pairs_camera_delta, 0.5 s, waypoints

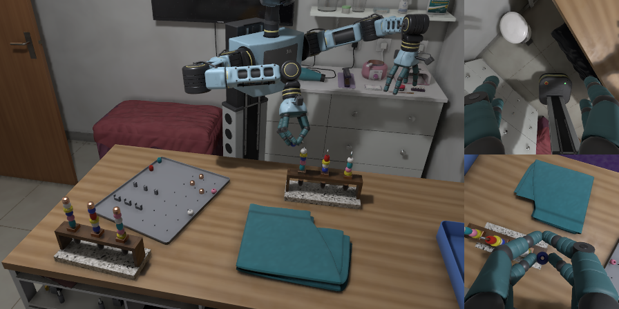R 200 -43 1211, 6 100 -7, -99 6 -12, 0, tips 19 -6 130, 19 7 130, -19 17 131, -19 -14 131. L 625 -256 1414, 1 85 52, -78 33 -53, 112, tips 19 66 131, 19 -66 131, -19 -66 131, -19 66 131. Base. Camera 1657, 0 -85 -52

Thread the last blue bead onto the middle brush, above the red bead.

R: position x=+103 y=+0 z=-21 rotation rx=-5.5 ry=+16.4 rz=+9.2 grip=+1 thumb thumb_x=+0 thumb_y=+2 thumb_z=-1 index index_x=+0 index_y=-3 index_z=-1 middle middle_x=+0 middle_y=-5 middle_z=-2 ring ring_x=+0 ring_y=+5 ring_z=-2 | L: position x=+1 y=+0 z=+1 rotation rx=-0.1 ry=-0.1 rz=+0.1 | base forward=+0 left=+0 turn_left=+0.0
